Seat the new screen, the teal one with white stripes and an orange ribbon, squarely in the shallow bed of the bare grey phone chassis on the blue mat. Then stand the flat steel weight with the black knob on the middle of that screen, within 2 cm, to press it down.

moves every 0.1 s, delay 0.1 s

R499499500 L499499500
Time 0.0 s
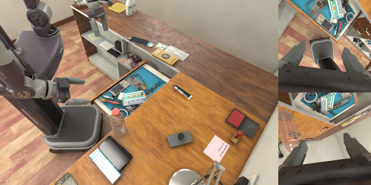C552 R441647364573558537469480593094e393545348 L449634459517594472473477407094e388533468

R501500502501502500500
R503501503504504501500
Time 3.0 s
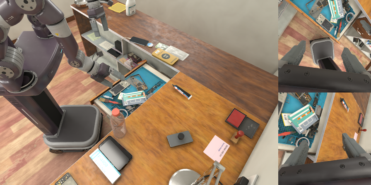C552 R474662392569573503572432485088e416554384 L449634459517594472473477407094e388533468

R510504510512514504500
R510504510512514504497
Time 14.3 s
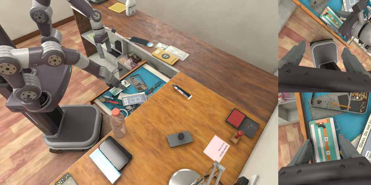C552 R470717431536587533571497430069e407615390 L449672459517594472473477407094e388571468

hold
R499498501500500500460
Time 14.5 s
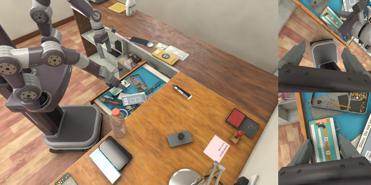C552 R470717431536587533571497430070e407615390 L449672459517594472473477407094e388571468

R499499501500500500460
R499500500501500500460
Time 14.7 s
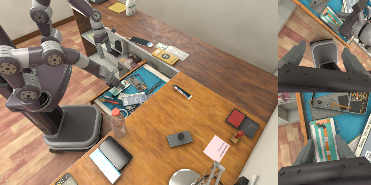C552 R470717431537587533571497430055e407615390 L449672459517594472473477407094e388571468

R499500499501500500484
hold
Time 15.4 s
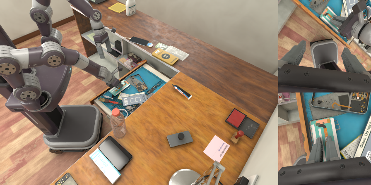C552 R469717432536587533571497430014e407616390 L449672459517594472473477407094e388571468

R500502500
hold
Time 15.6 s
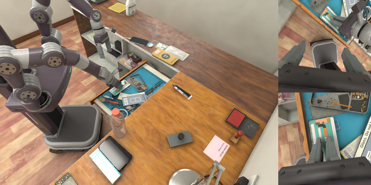C552 R470718431536587533571497430014e407616390 L449672459517594472473477407094e388571468

R499501502
R499500504
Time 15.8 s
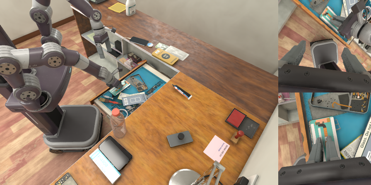C552 R470718431537587533571497430014e407616390 L449672459517594472473477407094e388571468

R499500505
R499500505
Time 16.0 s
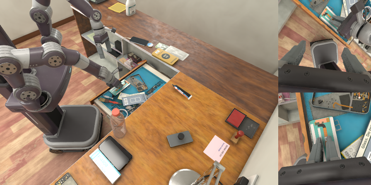C552 R470718432537587533571497430014e407616391 L449672459517594472473477407094e388571468

hold
R499500502
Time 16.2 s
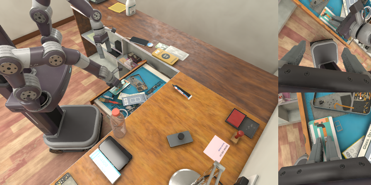C552 R469718433537587533571497430014e408616391 L449672459517594472473477407094e388571468

hold
hold
hold
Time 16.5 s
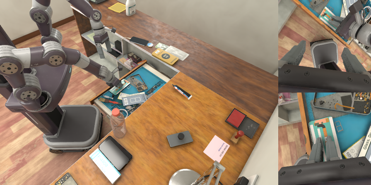C552 R469718434537587533571497430014e408616392 L449672459517594472473477407094e388571468

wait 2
R498500501
R496500503
R495501504
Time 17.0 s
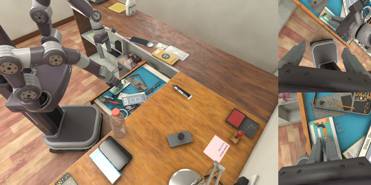C552 R469718434537587533571497430014e408616392 L449672459517594472473477407094e388571468

R496500503
R497500502
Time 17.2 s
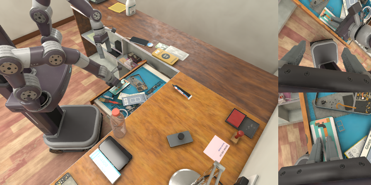C552 R468718434537587533571497430013e407616392 L449672459517594472473477407094e388571468

hold
hold
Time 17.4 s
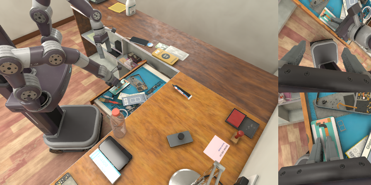C552 R468718435537587533571497430013e407616392 L449672459517594472473477407094e388571468

hold
R499492499
R501483497500501500500
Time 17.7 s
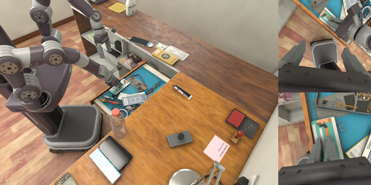C552 R468718435537587533571497430013e407616392 L449672459517594472473477407094e388571468

R508474490500505498500
R514470483500508497500
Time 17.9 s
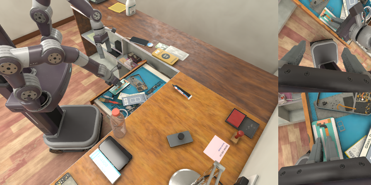C552 R468715435537587533571497429014e407613392 L449672459517594472473477407094e388571468

R519465477500511496500
R522461473500513495500
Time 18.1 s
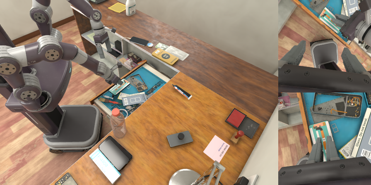C552 R471709431540586531566496425014e407607391 L449672459517594472473477407094e388571468

R524460470500514494500
R525461468500515494500
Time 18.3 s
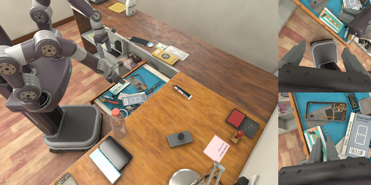C552 R476701426546585527559494420014e408600389 L449672459517594472473477407094e388571468

R527465464500516494500
R530470461500517494507
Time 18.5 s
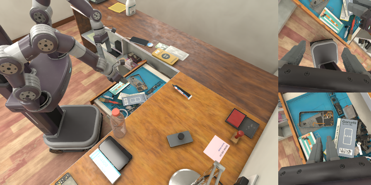C552 R481693420552582523550492414014e409593388 L449672459517594472473477407094e388571468

R531476459499517493500
R532482458499518493511
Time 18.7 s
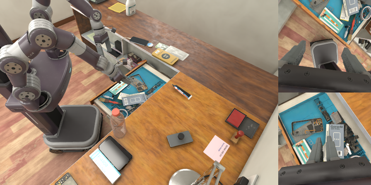C552 R486687414556581518542491410014e411587386 L449672459517594472473477407094e388571468

R533488456500518493500
R533492456500518493506
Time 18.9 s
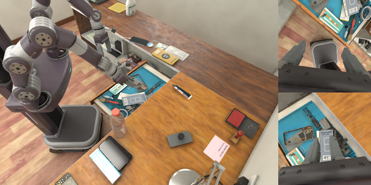C552 R494682404563577509527489404027e414586385 L449672459517594472473477407094e388571468

R533494456500518492500
R532496456500518492505
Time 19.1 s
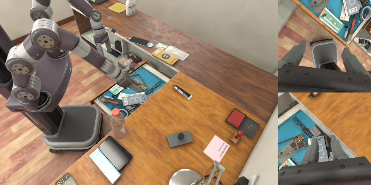C552 R502681395567574501514488402033e417587383 L449672459517594472473477407094e388571468

R532497456500518493500
R533496455500518493506
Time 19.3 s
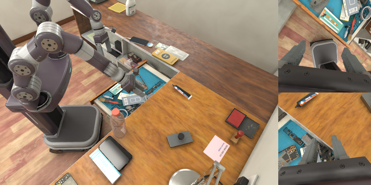C552 R509680386571570493501488401038e420589381 L449672459517594472473477407094e388571468

R532496455499518493500
R532496456499518492506
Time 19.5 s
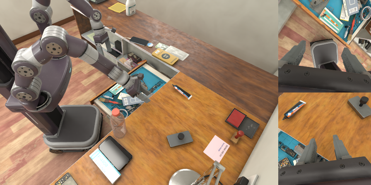C552 R516679377572567484488489401044e425592379 L449672459517594472473477407094e388571468

R531496457500518492500
R531496456500518492505
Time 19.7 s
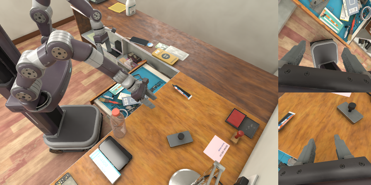C552 R523679368573564474475489404050e429596377 L449672459517594472473477407094e388571468

R532496455500518493500
R531496456500517493505
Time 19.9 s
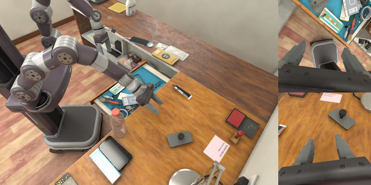C552 R529678359572560465463491408055e434600375 L449672459517594472473477407094e388571468

R529497459500516493500
R526497464500515493503
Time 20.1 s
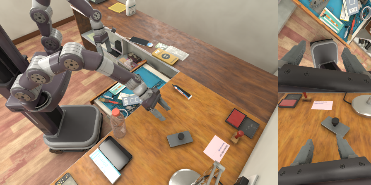C552 R535678352570558459454493412060e438606373 L449672459517594472473477407094e388571468

R522497468500513494500
R518497473499511495500
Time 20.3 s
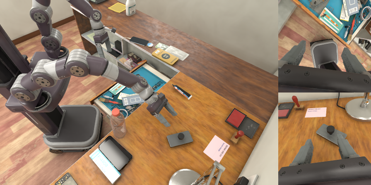C552 R542677342567554449442496419063e442612371 L449672459517594472473477407094e388571468

R514497479499508496500
R510498485500506497500
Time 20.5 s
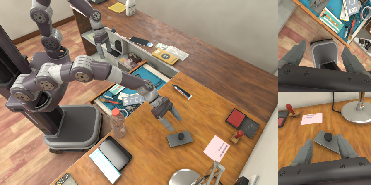C552 R545677337565553445437498423063e446618370 L449672459517594472473477407094e388571468

R506498492500504498500
R502499497500502499503
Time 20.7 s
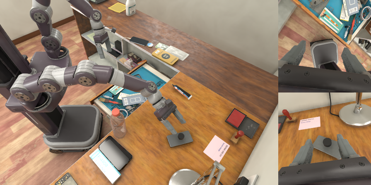C552 R549677333563551441432499427063e447623369 L449672459517594472473477407094e388571468

hold
hold
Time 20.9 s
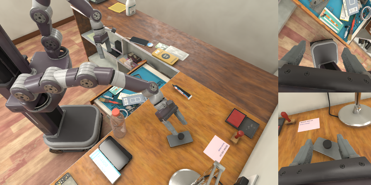C552 R549677332562551440430500428064e448625369 L449672459517594472473477407094e388571468

hold
hold
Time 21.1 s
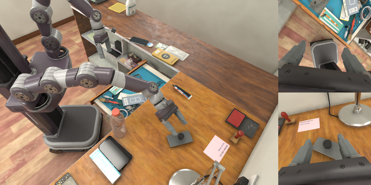C552 R549677332562550440430500428066e448625369 L449672459517594472473477407094e388571468

R502505496
R506511491
R508517489499499499500
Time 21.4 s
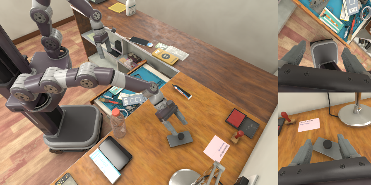C552 R550677332562550440430500428066e448626369 L449672459517594472473477407094e388571468

R508518489
R506518491
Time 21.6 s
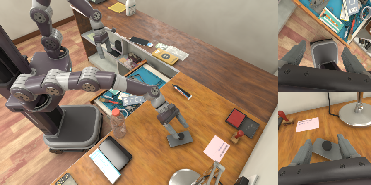C552 R552681329562550440431500428066e450631367 L449672459517594472473477407094e388571468

R504515494500500500500
R503512496
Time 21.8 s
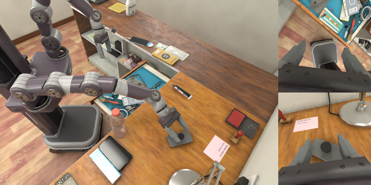C552 R553685327563550440431500428066e451637366 L449672459517594472473477407094e388571468

R502508497
hold
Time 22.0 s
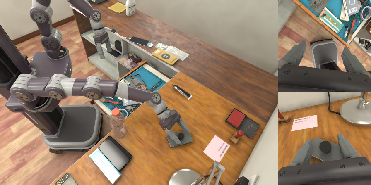C552 R554688326562550440431500428066e451643366 L449672459517594472473477407094e388571468

hold
hold
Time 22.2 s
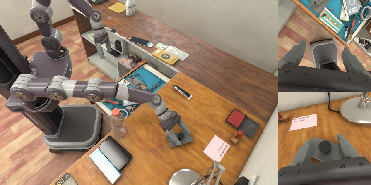C552 R555690326562550440431500428066e451645366 L449672459517594472473477407094e388571468

R498499500500500500460
R498499500500500500460
